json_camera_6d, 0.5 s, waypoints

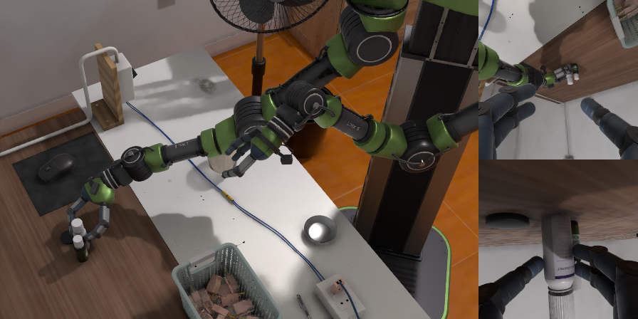R -416 194 1829, -34 91 -26, 94 29 -20, 31, tips 0 -24 146, 12 24 147, -12 24 147. L -20 9 1627, -69 43 59, -20 67 -72, 50, tips 0 34 146, 12 -33 147, -12 -33 147. Camera 1593, 3 -64 -77
{"right": {"position": [-0.416, 0.194, 1.829], "rotation": [0.108, 0.311, 0.944, 0.936, 0.288, -0.202], "gripper": 0.031, "thumb": [0.000, -0.024, 0.146], "index": [0.012, 0.024, 0.147], "middle": [-0.012, 0.024, 0.147]}, "left": {"position": [-0.020, 0.009, 1.627], "rotation": [0.699, 0.611, 0.371, -0.203, 0.667, -0.717], "gripper": 0.050, "thumb": [0.000, 0.034, 0.146], "index": [0.012, -0.033, 0.147], "middle": [-0.012, -0.033, 0.147]}}

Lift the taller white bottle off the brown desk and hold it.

{"right": {"position": [-0.416, 0.193, 1.829], "rotation": [0.109, 0.311, 0.944, 0.936, 0.288, -0.203], "gripper": 0.012, "thumb": [0.000, 0.004, 0.133], "index": [0.012, 0.002, 0.139], "middle": [-0.012, 0.001, 0.139]}, "left": {"position": [-0.020, 0.009, 1.627], "rotation": [0.699, 0.612, 0.371, -0.203, 0.667, -0.717], "gripper": 0.051, "thumb": [0.000, 0.034, 0.146], "index": [0.012, -0.033, 0.147], "middle": [-0.012, -0.033, 0.147]}}
